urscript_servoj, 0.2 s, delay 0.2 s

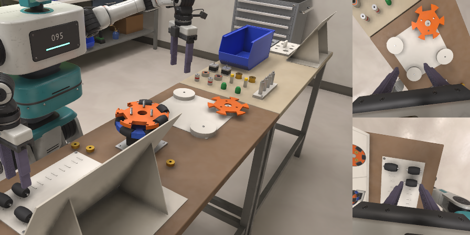R joints 87 84 -88 132 -91 90 -38, 319 -336 922, 0 0 -100, -100 6 0, 55. L joints 125 69 -109 105 -75 101 -82, 409 373 1052, 0 0 -100, 89 -46 0, 87. Torso joints 359. Base. Camera 1008 -764 1520, -41 78 -48, 87 49 6
servoj([1.5225, 1.4589, -1.5298, 2.3054, -1.5846, 1.5688, -0.6657]) # right
rq_move(146) # right
servoj([2.1828, 1.2120, -1.9003, 1.8332, -1.3077, 1.7575, -1.4348]) # left
rq_move(82) # left
set_torso([0.359])
set_base([0.000, 0.000, 0.0000])

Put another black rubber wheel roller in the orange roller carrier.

servoj([1.4681, 1.4544, -1.5627, 2.3024, -1.6473, 1.5094, -0.6620]) # right
set_base([0.000, 0.000, -0.0004])
